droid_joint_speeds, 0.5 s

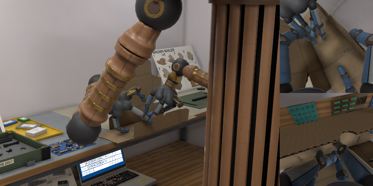R joints 53 29 -67 97 40 -85 -28, 721 -191 829, 29 32 -90, 58 69 43, 0, tips 0 28 160, 33 5 190, -1 37 190, -33 3 190. L joints 43 31 -75 96 62 -63 46, 684 -60 871, 21 -74 -64, -97 -25 -4, 174, tips 0 94 178, 89 0 179, -2 -99 179, -70 -3 179. Torso joints 400. Base. Camera -886 924 1412, 82 -53 -23, -54 -84 1

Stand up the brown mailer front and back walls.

[0.00, 0.00, 0.00, 0.00, 0.00, 0.00, 0.00, 1.00, 0.000, 0.000, 0.000, 0.000, 0.000, -0.002, 0.000, 0.000, 0.000, 0.007, 0.000, 0.000, 0.00, 0.00, 0.00, 0.00, 0.00, 0.00, 0.00, 0.14, 0.000, -0.002, 0.002, 0.000, 0.000, 0.000, 0.002, 0.006, 0.001, -0.031, 0.005, -0.014, 0.000, 0.000, 0.000, 0.000]
